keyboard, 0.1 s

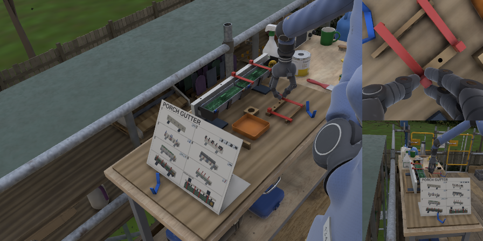R 376 963 1384, -4 100 -2, -100 -4 -1, 5, tips 0 -15 176, 15 12 178, -15 13 178. Base. Camera 1050, -8 61 79, 99 13 0

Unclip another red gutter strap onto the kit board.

> f1 x5 index 0 1 0 middle 0 1 1
